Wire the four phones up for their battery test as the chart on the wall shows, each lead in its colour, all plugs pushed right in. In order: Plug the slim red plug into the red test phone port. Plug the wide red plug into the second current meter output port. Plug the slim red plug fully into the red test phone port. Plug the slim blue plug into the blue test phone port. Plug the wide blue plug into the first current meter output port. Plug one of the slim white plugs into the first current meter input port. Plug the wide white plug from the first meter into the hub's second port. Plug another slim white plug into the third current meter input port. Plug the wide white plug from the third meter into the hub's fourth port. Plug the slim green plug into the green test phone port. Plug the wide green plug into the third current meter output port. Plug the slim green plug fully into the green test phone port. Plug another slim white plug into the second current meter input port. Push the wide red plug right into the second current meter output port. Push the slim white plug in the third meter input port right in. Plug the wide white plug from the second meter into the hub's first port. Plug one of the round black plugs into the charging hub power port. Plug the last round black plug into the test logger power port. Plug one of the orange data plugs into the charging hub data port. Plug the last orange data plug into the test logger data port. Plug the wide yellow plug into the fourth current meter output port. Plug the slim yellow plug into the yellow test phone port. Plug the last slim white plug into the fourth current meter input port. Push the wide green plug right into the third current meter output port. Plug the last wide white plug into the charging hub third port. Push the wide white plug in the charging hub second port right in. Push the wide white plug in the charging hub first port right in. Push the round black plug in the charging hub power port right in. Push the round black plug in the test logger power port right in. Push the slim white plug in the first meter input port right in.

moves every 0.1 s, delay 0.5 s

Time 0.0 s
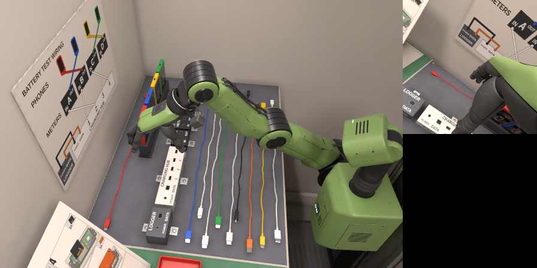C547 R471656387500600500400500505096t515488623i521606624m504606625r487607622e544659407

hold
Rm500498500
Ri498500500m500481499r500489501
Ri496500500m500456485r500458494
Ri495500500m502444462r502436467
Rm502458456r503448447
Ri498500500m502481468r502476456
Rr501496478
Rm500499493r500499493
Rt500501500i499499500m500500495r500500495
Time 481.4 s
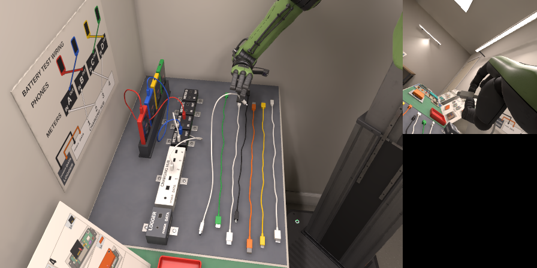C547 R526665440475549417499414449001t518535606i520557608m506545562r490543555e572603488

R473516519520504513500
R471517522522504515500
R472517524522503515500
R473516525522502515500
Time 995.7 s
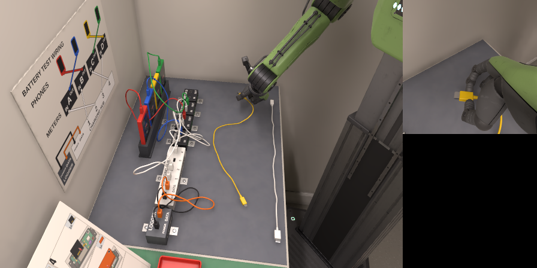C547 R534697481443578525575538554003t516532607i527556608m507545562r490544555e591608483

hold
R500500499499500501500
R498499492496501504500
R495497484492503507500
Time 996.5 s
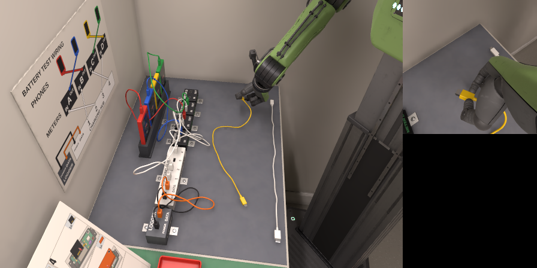C547 R532693475433572516569554548004t518532607i518558609m506545563r490543555e593603487

R482500478478511513500t500512492i503485492
R481501480478511513500t501514491i502483490
R480501484477511511500t502516489i499482488
R479501490477511510500t503518488i502480486
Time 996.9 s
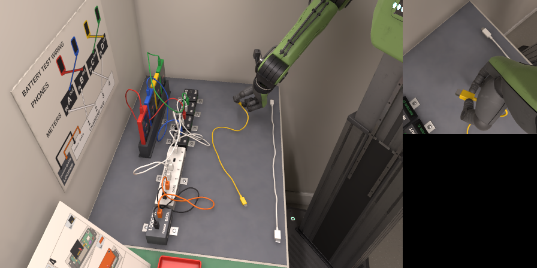C547 R528692466423563509563572531004t518532607i518558609m506545563r490543555e594602488

R479501500478510509500t503519487i504479486
R478502510478509507500t502517488i503481487
R478503518478509505500t503518488i504480487
R478503522478509503500t502519487i504479486
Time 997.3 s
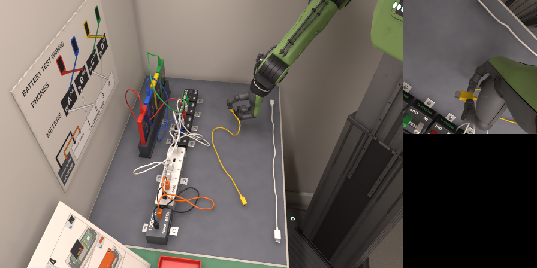C547 R520691457413549505549587495004t517533607i520558609m506545563r490543555e594602488

R480501524478509502500
R482500524478509500500
R484500525477509499500
R484500527477510498500
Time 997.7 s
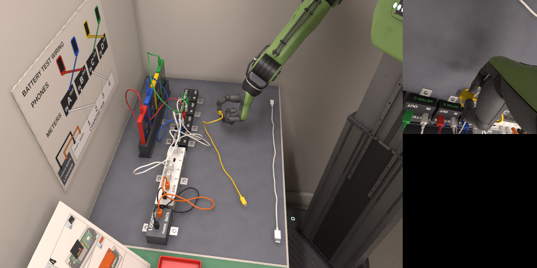C547 R510691456408538505533585460004t517533607i518558609m506545563r490543555e588601491

R484500530477511497500
R484500532477513497500
R482501534478515497500
R481502534481516497500
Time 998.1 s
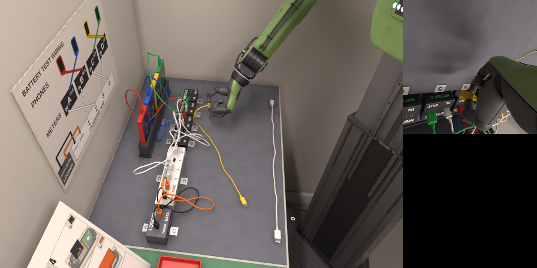C547 R502692466408538506523568430004t518533607i519558609m506545563r490543555e580597495

R485502527487513498500
R490503518493509499500
R495503509497505499500t502515489i503483489m500500499
R498501503499502500500t501510492i502487492r500501499
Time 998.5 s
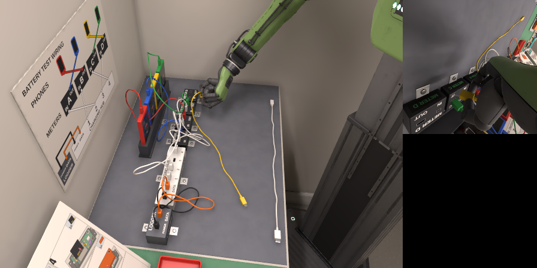C547 R495692479410543507512539409004t518533607i519558609m506545563r490543555e573598494

Rt501510494i502487493r500501500
hold
Rr500500501
hold
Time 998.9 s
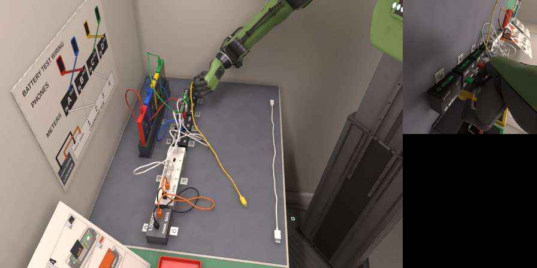C547 R489693491414548514495519402004t518533607i519558609m506545563r490543555e567603489

Rt501509495i502488494
R500501500500501500500t500507496i501490495
R501503500500501501500t500506496i501491496
R501504500t500505497i501492497m500500501
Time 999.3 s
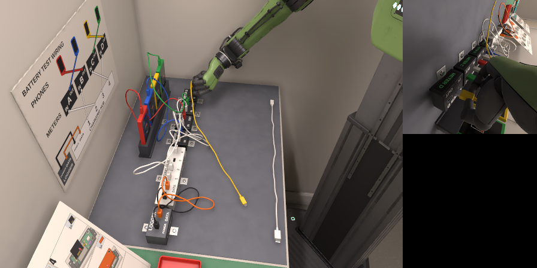C547 R488693492414549515493517402004t518532607i519558609m507545562r490544555e566604489

R501504500501501501500t500504497r500499500
Ri501493497m500500502r500499501
R501502500500500501500t500503497r500499502
R501502501500500501500m500499502
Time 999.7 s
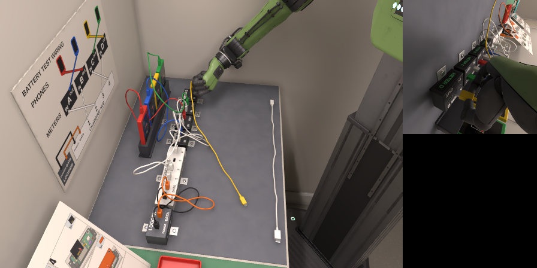C547 R488693492414549515493518402004t518532607i519558609m507545562r490544556e566604488

R502503501500501501500m500499502r500499502
R502503501t500504498
R502503502
Rt501505497
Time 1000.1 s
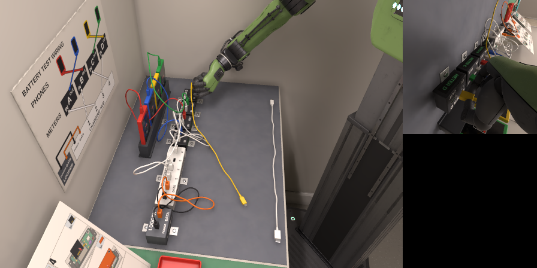C547 R488695492413547516492518402004t518532608i518558609m506545563r490543556e566606487

Ri501492496m500501499r500501499
Ri502491496m500501498r500501498
R501502501
hold
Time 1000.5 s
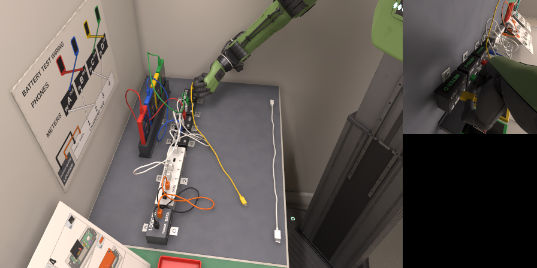C547 R489695492413546517491518402004t517532607i518558609m507544565r490542558e566607486

Rm500500499
Rt501506497
R501501501501500499500t502509495i502488494
R500499501t502510494i502487493
R499498503500500498500
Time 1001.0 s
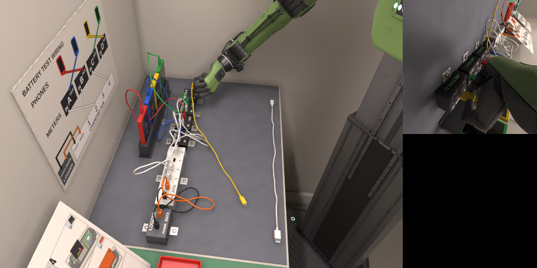C547 R489695492413546517491518402004t517532607i519558609m506545564r490543557e566607486

R498498504501500498500
R497499504502501499500t502509495i500488494r500500499
R495500504502502500500t501506497i499491496
R496500504t501505497i499492496
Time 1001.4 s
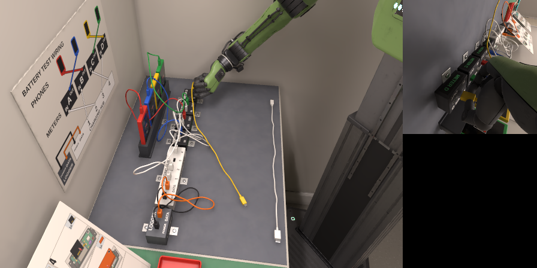C547 R489695492413546517491518402004t516532607i519558609m507545563r490543556e566607486

R497500503501501500500
Rr500500501
hold
R500500500
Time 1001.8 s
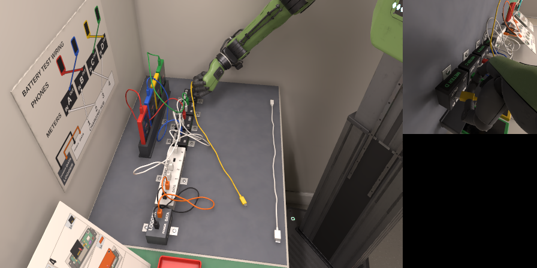C547 R488695494414548518491520402004t517532607i521558609m507545563r490543556e566605487

hold
hold
hold
hold
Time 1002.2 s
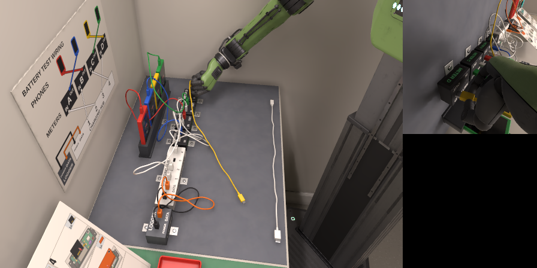C547 R487695495414548520489521403004t517532608i518558609m507545563r490543556e565605487

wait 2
R500500499
R499500498
R498500498
R498500498
hold
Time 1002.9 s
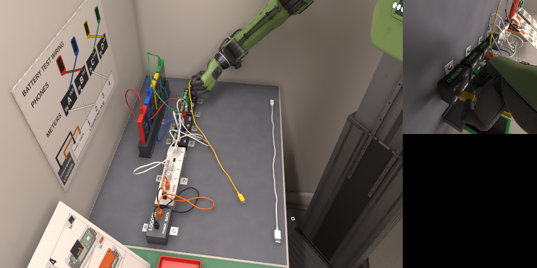C547 R487695495414548520489521403004t517532608i518558609m507545563r490543556e565605487

R499501499500500500500
R499501499
R499501499500501500500
R500501500
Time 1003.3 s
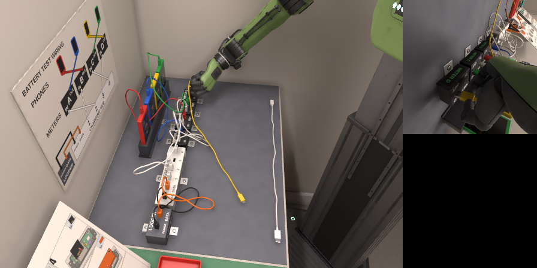C547 R486695495414548520489521403004t517532608i518558609m507545563r490543556e565606487

R501501500
R501501500500500501500
R500501500t501506497
Rt501507496i502490495
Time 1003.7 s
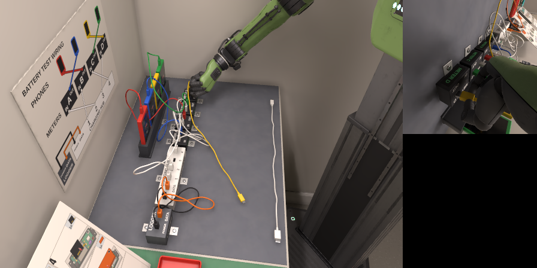C547 R486695494414547521488521403004t517532608i518558609m507545563r490543556e565606487

R500501500t501508495r500500499
Rt502509495i502489494
Rt502510494i502488493
Ri502487493
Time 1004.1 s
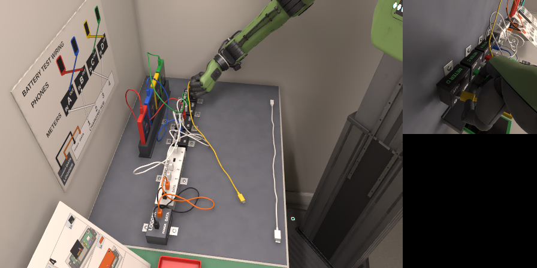C547 R486695494414547521488521403004t517532608i518558609m507545563r490543557e565606486

hold
hold
hold
hold
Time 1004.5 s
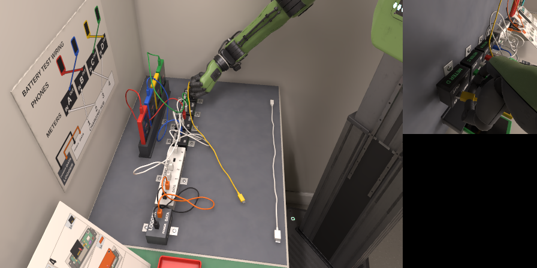C547 R486695494414547521488521403004t517532607i519558609m507545563r490543556e564607486

R501499501
R501498501
R501497501500499499500
R501496499t502508496i494491495
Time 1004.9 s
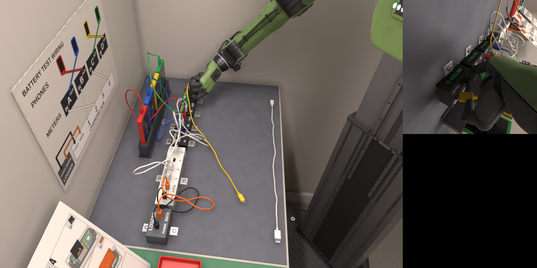C547 R486696494414547521488521403003t516532607i526557609m507545563r490543556e564607486

R501497498500499499500t502505496i494493496
R501498498t502505497
Rr500500501
hold
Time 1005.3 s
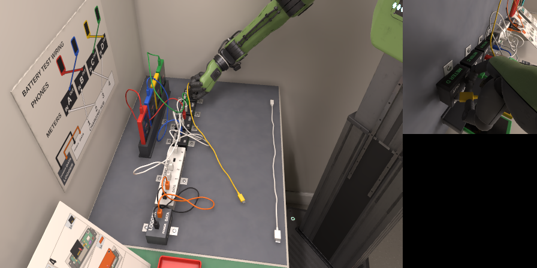C547 R486695494414547521488521403003t516532608i526557609m507545563r490543556e565606486

R499499499
hold
hold
R501500500
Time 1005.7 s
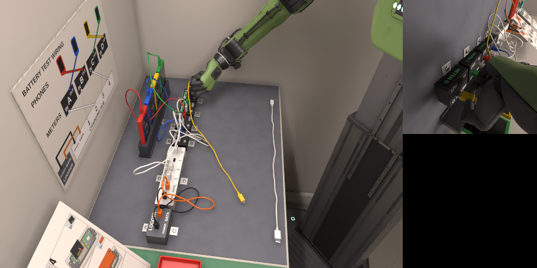C547 R486694494415548520490521403004t517532608i518558610m507545563r490543556e565605488

R501501501
R500502502500501501500
hold
R500501500
R500502500
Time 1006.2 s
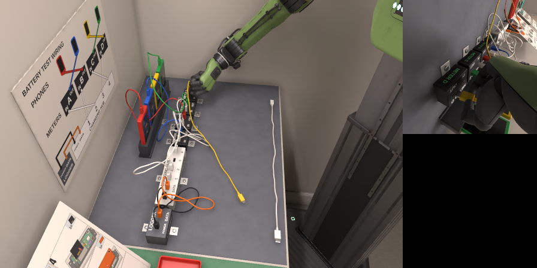C547 R486694494415548519490521403004t517532608i518558610m507545563r490543556e565605488

hold
R501501500500500500500
hold
R500501500
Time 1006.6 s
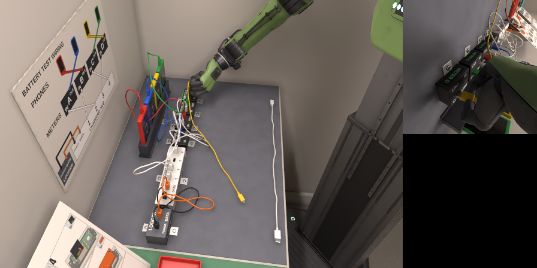C547 R486695494414548520489521403004t517532608i518558610m507545563r490543556e565606487

R499501500500501500500
hold
Rt501507496i502491495
Rt501508496i502490495
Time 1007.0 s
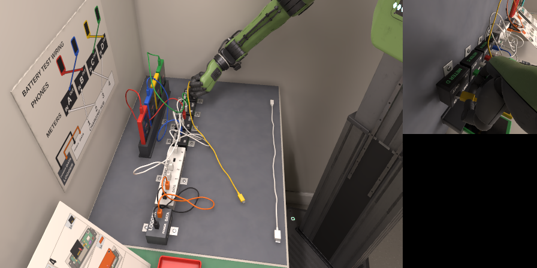C547 R486695494414547521488521403004t517532608i518558610m507545563r490543557e565606486

Rt501508495i502489494r500500499
R501501501t501508496
Ri502490495
R500502501501500501500t501507496i502491495
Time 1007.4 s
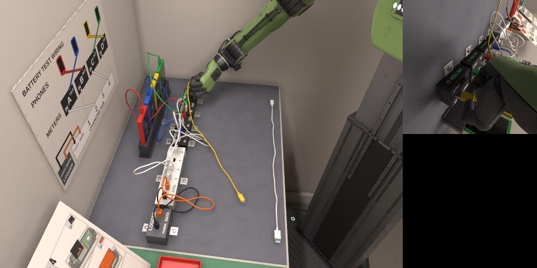C547 R486695494414547521488521403004t517532608i518558610m507545563r490543557e565606486

R500502502t501506497
R500502502500501500500i501492496
R501503502500501500500t501505497r500500501
R501503503m500500501
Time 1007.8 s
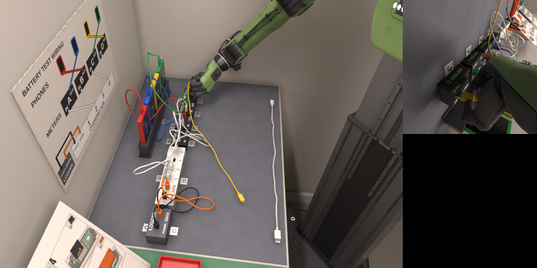C547 R486696494414547521488521403004t517532608i518558609m507545563r490543556e565606486

hold
R500503503m500500502r500500501
R501503503500501500500
Rr500499501
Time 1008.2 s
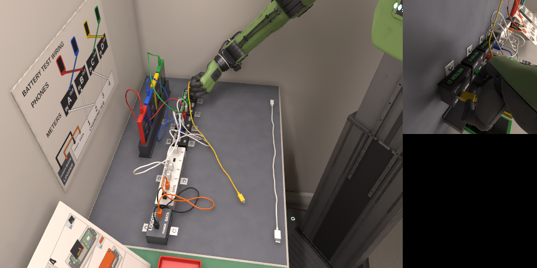C547 R486696495414546522487521403004t516532608i518558609m507545563r490543556e564607485

R500503502i501492497r500499501
R500503502501501500500m500499501
Rr500500501
hold
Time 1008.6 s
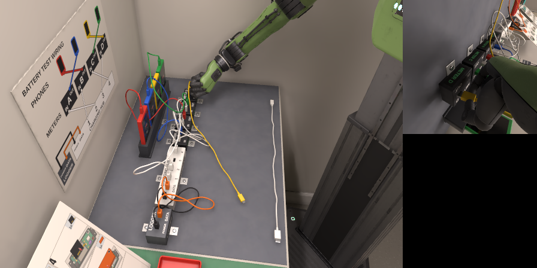C547 R486696495414546522487522403004t516532607i518558609m507545564r490543557e564607485

hold
Rt502504498i502493497m500500501r500500501
R500501502500500499500t502502499i501497498m500500504r500499503
Rt501501499i500502498m500500506r500498506
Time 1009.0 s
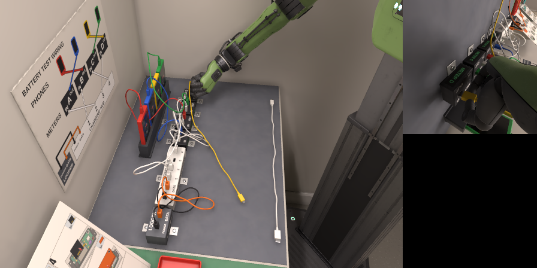C547 R486696495414546523486522403004t516532607i518558610m507544565r490542558e564608484

R500500502t501500499i499503498m500500507r500499507
R501500502
Ri500501499r500500502
R501500501t501500500
hold
R500500500
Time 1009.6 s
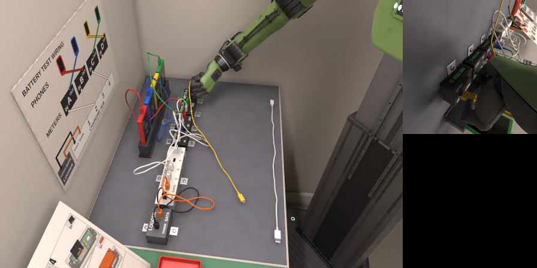C547 R486696495414546523486522403004t517532607i518560609m507544569r490541561e564607485

Ri500499500
R499500500500500501500
hold
R500500500
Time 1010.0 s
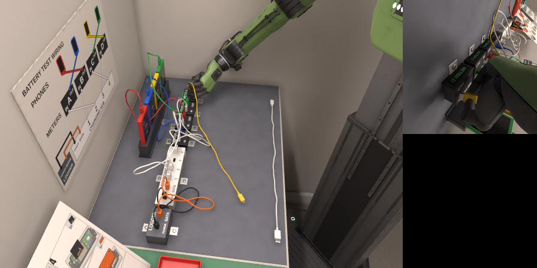C547 R487696496414547523486522403006t517532606i518562607m507544574r490540566e564607485

hold
hold
hold
hold
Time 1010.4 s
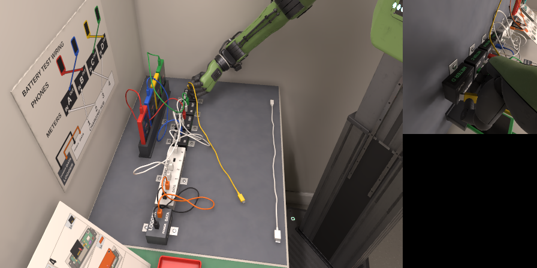C547 R486696496414546523486522403005t518532606i518562607m507544574r490540566e564608485

Rt500505500i501495500
R499500500
hold
R498499499i500495500
Rt500497500i500499500
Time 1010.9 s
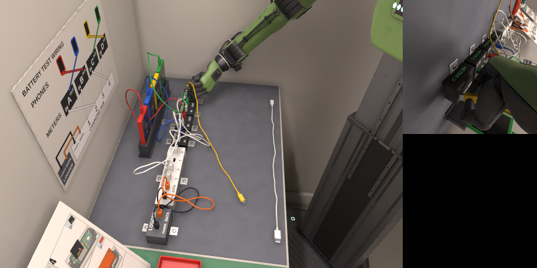C547 R486696496414546523486522403005t518532606i518562607m507544574r490540566e564608484

Rt500502498i501496498m500500499r500500499
R500500500t501507496i502492495m500500497r500500497
Rt501509496
Ri501492496m500500497r500500497
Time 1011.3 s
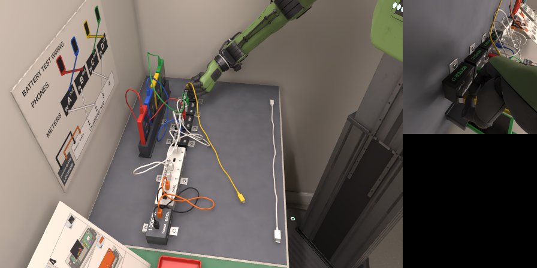C547 R486696496414546523486522403000t518536606i519558608m507544574r490540566e563608484

Ri501492496m500500497r500500497
Rm500500497
Ri501491495m500500497r500500497
hold
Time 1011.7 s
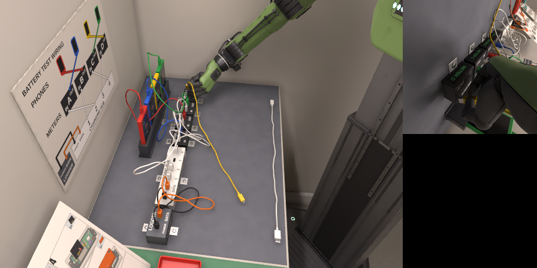C547 R486696496414546523486522403000t518536606i520556608m507544572r490540564e563608484

Rt500509495m500500497r500501497
R500497499500499499500
R500494498500498499500
R505490494499495497500m500501498r500501498
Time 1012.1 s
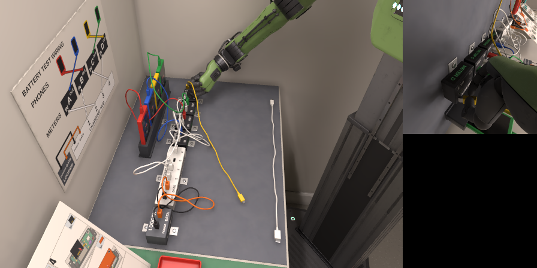C547 R486696496414546523486522403000t518536607i520555608m507544568r490540561e563608484

R512488490498493495500
R517488484497491495500
R520490480496491497500
R519493480496492498500
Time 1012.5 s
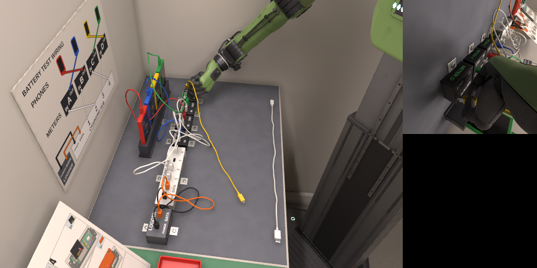C547 R486696496414546522487522403000t518536607i519555608m507544565r490541558e564607485

R517495482497494498500
R511497488499496498500
hold
hold
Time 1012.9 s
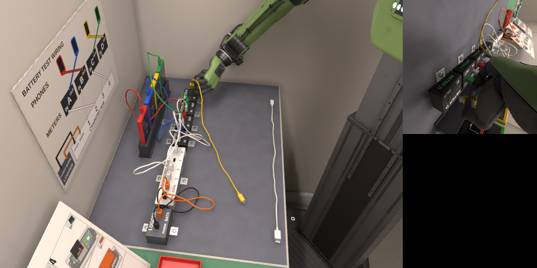C547 R491691490415552512498520402000t518536607i519555608m507545564r490542556e567600492

hold
hold
hold
hold
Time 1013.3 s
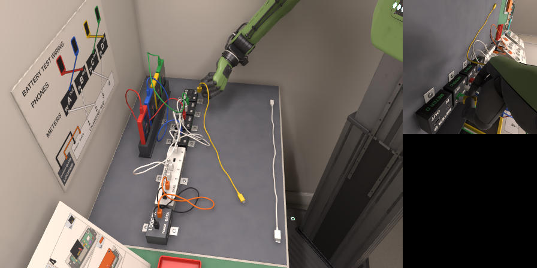C547 R497690484416554504506516402000t518536607i519555608m507545564r490542556e571597495

hold
R503497490496498501500
R506492480491496501500
R510486472484495501500
R512481468479494502500
R511477466476493501500
R509474465476493500500
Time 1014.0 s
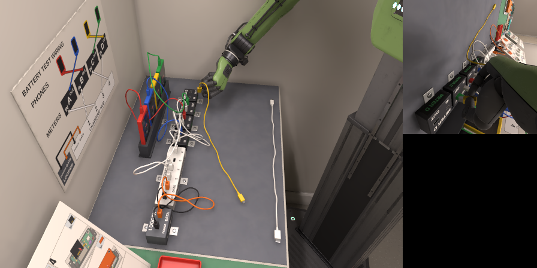C547 R497690484416554503507516401000t518536607i519555608m507545564r490542556e571596495

R505473462477493498500
R501473458479494497500
R495475454483495494500
R491477452489496492500
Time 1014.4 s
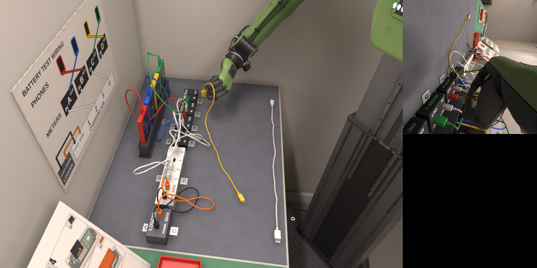C547 R501683471415551483514491401000t518536607i519555608m507545564r490542556e573597495

R488481453494499491500
R487484455498501491500
R489487460501503490500
R491489465503504490500
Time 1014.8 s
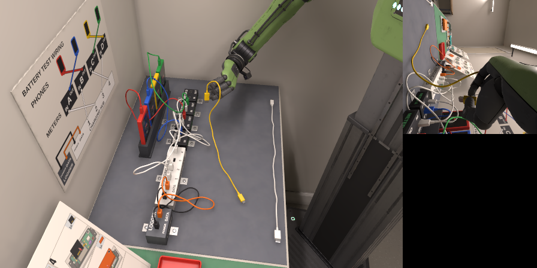C547 R503672453420545460522460411000t518536607i519555608m507545564r490542556e573599494

R493490470504505491500
R494491474504506492500
R496492478505507492500
R497492481506507492500
